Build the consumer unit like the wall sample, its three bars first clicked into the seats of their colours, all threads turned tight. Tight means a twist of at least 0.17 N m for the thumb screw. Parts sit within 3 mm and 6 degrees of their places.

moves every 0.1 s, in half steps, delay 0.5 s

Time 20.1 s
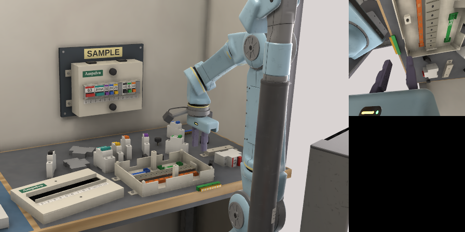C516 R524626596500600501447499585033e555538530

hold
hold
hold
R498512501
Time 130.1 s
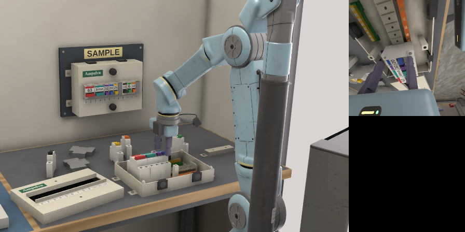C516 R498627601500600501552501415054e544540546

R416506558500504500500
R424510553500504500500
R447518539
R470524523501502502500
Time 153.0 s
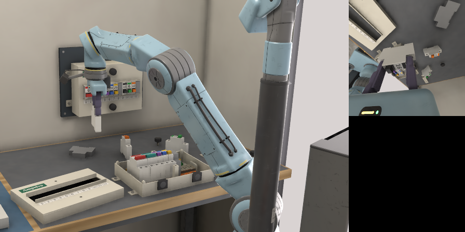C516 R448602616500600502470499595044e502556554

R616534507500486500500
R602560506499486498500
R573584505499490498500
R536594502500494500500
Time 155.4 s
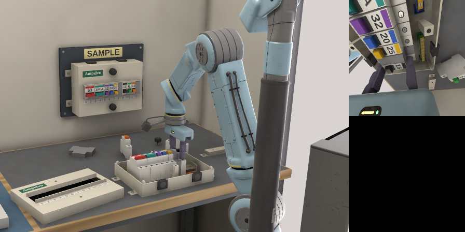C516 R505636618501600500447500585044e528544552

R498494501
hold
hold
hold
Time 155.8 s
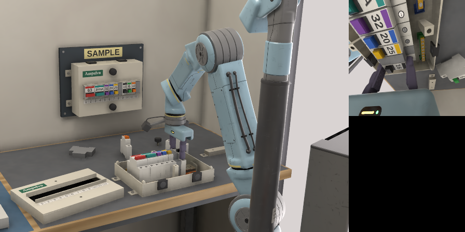C516 R505636618501600500447500585044e528544551

R499494503502498499510
R498494504502498499507
hold
hold
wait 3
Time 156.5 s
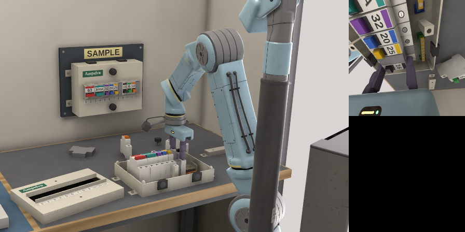C516 R505636618501600500447500585044e528544551

R500470500
R499442505500498500505
R498444532501486502500
R495466566500474500500
R494486587500468500500
R495496592498466501500
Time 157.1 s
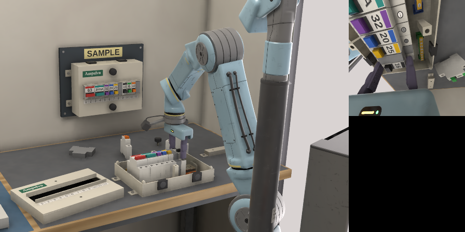C516 R504635618501600501446500584051e528543551

R494500595500464500500
R495502596501464502500
R496506591501466502500
R497512584501468502500
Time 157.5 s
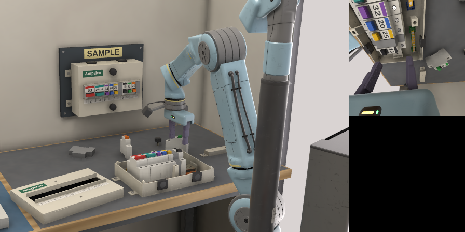C516 R504624628501600501436500577056e527545556

R496520559501476502500
R500524535503486501500
R498516515502492499500
R499506505
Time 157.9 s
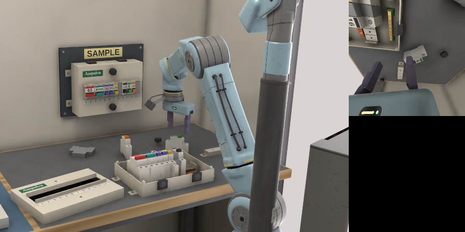C516 R503624648501600501418500557056e521554573

hold
hold
R502520496
R502540496500502500500
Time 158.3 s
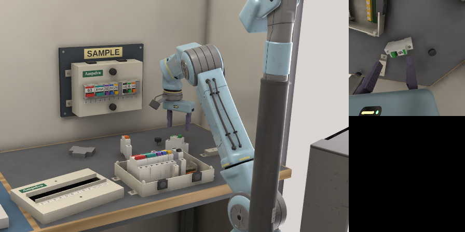C516 R503628659500600501410500543056e520559581

R501544497e488508503
R502536499e488508503
R502528499
R500520500500500500482
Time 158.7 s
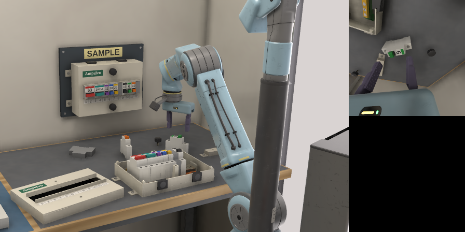C516 R503629660501600502410500543056e520560581

R500510500
R503502498
hold
hold
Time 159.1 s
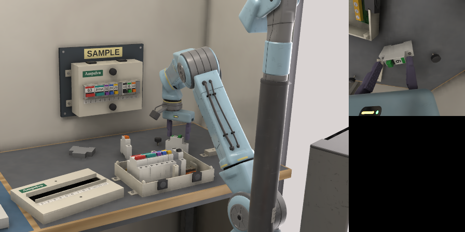C516 R503638659501600501410500544056e517561582

hold
hold
R500500500500500500490
hold
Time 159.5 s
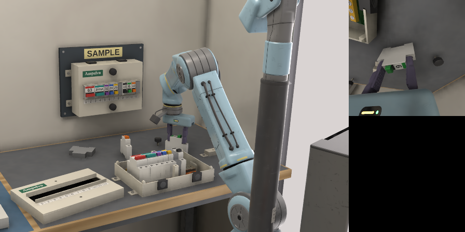C516 R504640659501600501410500543045e517561582

hold
R499492498
R499482498
R499462498500502500500
R501444495500506500500
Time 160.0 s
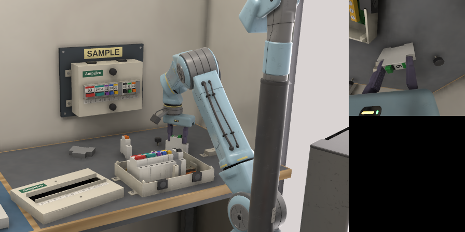C516 R504640659501600502410500543044e517561582

R505434474500516500500
R508436448500526500500
R510454424500534500500
R515476409500536500500
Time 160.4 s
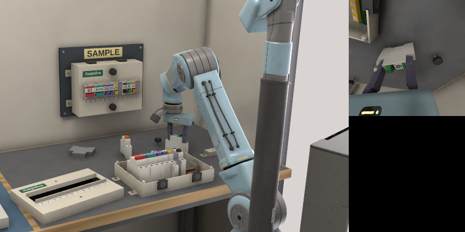C516 R503637658501600501410500544044e518560581

R517492401499534498500
R517500401499534498500
R516514411497534499500
R515524423498530501500
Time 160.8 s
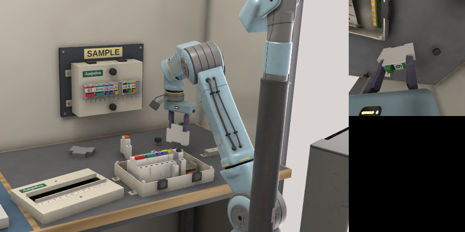C516 R505624651500600502417499556044e522552570

R510532450500520500500
R503534475499514498500
R500524493
hold
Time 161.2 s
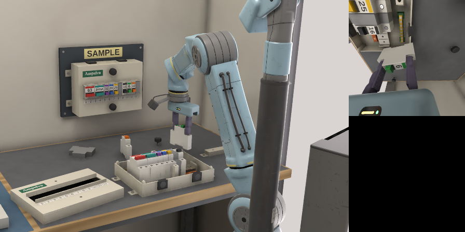C516 R508623630501600502435499576044e529544553

hold
hold
R496512498
R493524497501500502500
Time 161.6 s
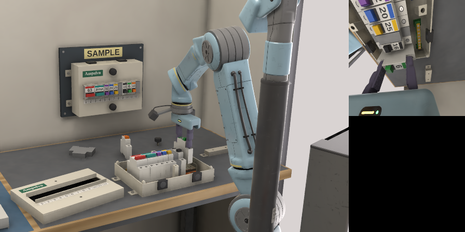C516 R509629621501600502446499584044e531542550

R493526497
R499520498
R500518500
R500518500
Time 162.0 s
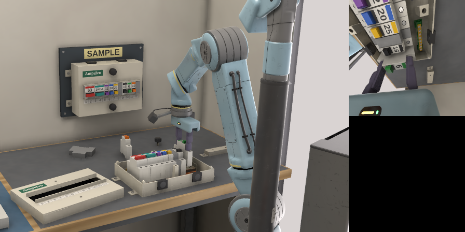C516 R509630621501600501447499585044e531543550

R498520501
R498526501
R498528501
R498524501
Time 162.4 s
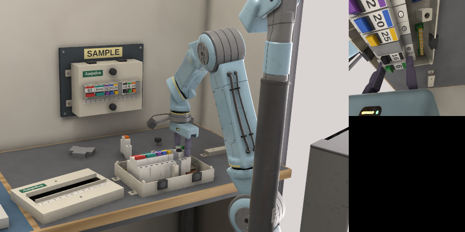C516 R509635620500600501447499585044e528544552

R498514501
R498502501
R498496501501500502500
R498494501
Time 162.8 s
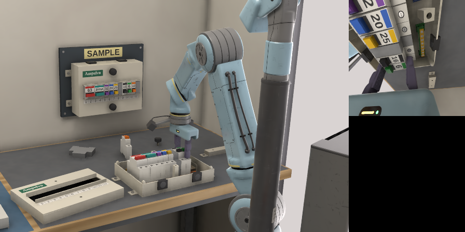C516 R509636620501600501447500585044e528544552

hold
hold
hold
R498494504501500502510
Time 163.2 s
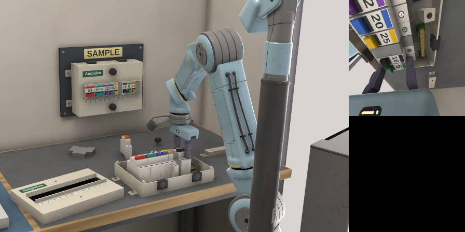C516 R509636620501600501447500585044e528544552

R496494505501500502507
hold
hold
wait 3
R500470500
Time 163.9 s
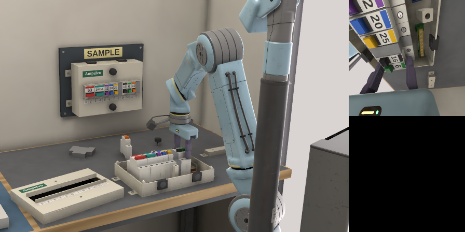C516 R508635620500600501447499585052e528544552

R495442503500500500505
R471444522500504500500
R442468544500508500500
R423486558500508500500
R419494563500510500500
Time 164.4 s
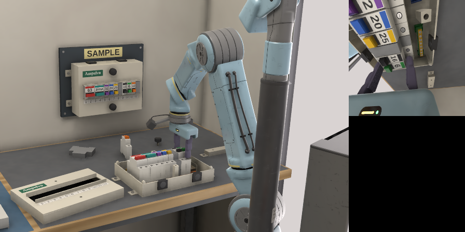C516 R508633621500600501447499585051e529543551

R416500567500510500500
R416502567500510500500
R414502566500510500500
R414504566500510500500
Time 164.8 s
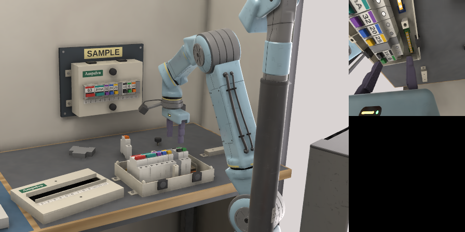C516 R500624627500600501450499587056e527544552

R422508564501510502500
R430512558501510502500
R449518543
R471524525501504502500
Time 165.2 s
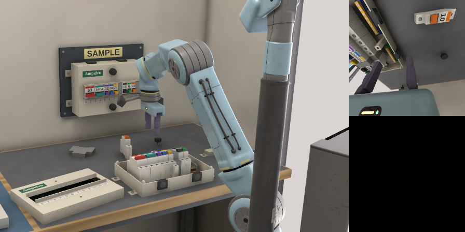C516 R482624641501600501457499590056e512554564

R486516511
hold
hold
hold
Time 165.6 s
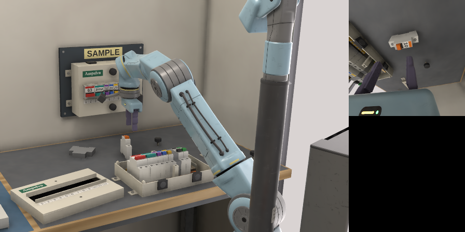C516 R465626655501600501464500593056e499572580

R501520502
R501540502501500497500
R501546502
R500536500
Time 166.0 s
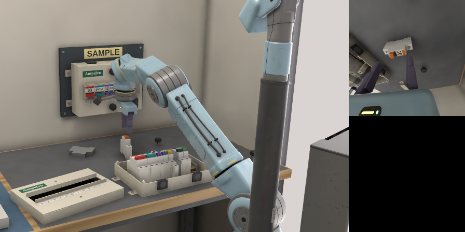C516 R463628656500600501465499594056e498574582

R502526499
R499520498500500500482
R501510497
hold
